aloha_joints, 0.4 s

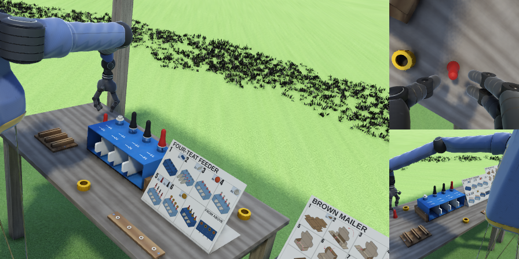R joints 85 9 -116 52 -65 12 41, 964 -73 118, 0 0 -100, -11 99 0, 48, tips 0 -36 177, 15 34 178, -15 34 178. Torso joints 884. Base. Camera -1003 -1114 1093, 88 22 -43, 31 -94 14
[1.485, 0.159, -2.027, 0.913, -1.137, 0.207, 0.711, 0.31, 0.000, -0.036, 0.177, 0.015, 0.034, 0.178, -0.015, 0.034, 0.178, 0.884, 0.000, 0.000, 0.000]

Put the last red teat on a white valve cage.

[1.426, 0.129, -2.042, 0.822, -1.100, 0.210, 0.670, 0.32, 0.000, -0.037, 0.177, 0.015, 0.035, 0.178, -0.015, 0.035, 0.178, 0.884, 0.000, 0.000, 0.000]
